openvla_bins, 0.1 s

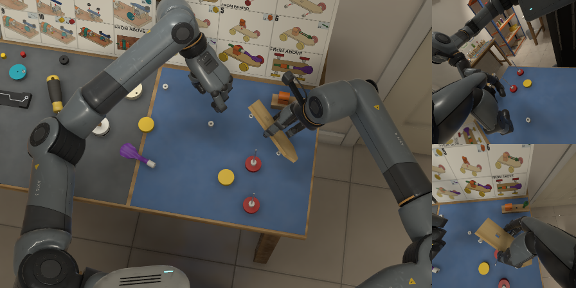R 124 -31 1246, -67 50 54, 43 -33 84, 51, tips 16 36 123, 29 103 123, 6 103 124, -13 40 67. L -13 -105 1257, 3 40 92, -73 -62 29, 16, tips 17 -24 107, 26 -69 109, 6 -44 74, -13 -40 66. Camera 1289, 0 -36 -93

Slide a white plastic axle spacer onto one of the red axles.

127 131 120 115 118 146 96 128 128 128 128 128 128 128 128 128 128 128 128 128 128 128 128 128 128 36 128 126 128 128 128 128 128 128 128 128 128 128
